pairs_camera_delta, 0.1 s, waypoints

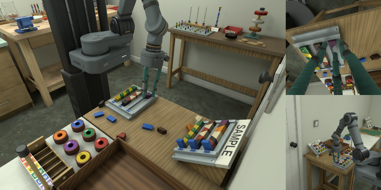R 22 -10 830, -11 88 45, 98 17 -10, 38. Base. Camera 531, -1 -80 -59

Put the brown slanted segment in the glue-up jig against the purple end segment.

position x=+0 y=-8 z=-11 rotation rx=-0.2 ry=-0.3 rz=+0.1 | base forward=+0 left=+0 turn_left=+0.0
